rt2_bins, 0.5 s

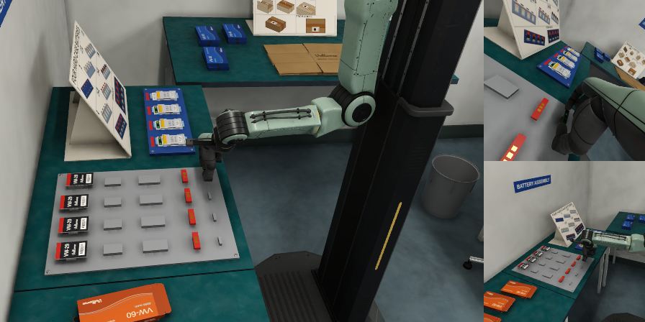R 405 -72 23, 9 1 -100, -2 -100 -1, 20, tips 22 28 129, 23 83 131, 8 52 83, -13 50 73. Base. Camera 628 1054 911, -23 -77 -59, -97 21 9

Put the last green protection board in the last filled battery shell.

0 145 54 140 127 126 128 214 128 128 128 128 128 128 128 128 128 128 128 128 128 128 128
